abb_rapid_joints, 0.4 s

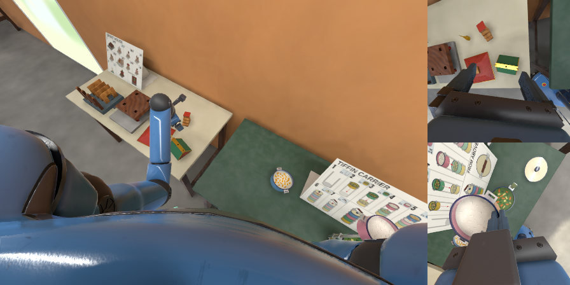R joints 78 0 126 2 -110 2, 167 -584 301, 9 -27 -96, -98 -20 -4, 5. L joints 10 11 110 0 -100 126, 547 301 294, 35 7 -93, -64 -72 -29, 94. Torso joints 817. Base. Camera 95 12 965, 48 10 -87, 20 -98 0
T_ROB_R: MoveAbsJ [77.8,-0.2,126.4,2.0,-109.5,1.7], vmax, fine, tool0;
T_ROB_R: g_MoveTo 4.7;
T_ROB_L: MoveAbsJ [10.3,10.7,110.2,-0.1,-100.1,126.2], vmax, fine, tool0;
T_ROB_L: g_MoveTo 94.0;
Set_torso [816.8];
Set_base [0.0,0.0,0.0];

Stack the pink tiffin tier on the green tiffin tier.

T_ROB_R: MoveAbsJ [82.0,1.5,123.3,2.8,-107.8,0.6], vmax, fine, tool0;
T_ROB_R: g_MoveTo 0.0;
Set_base [0.0,-0.1,0.0];
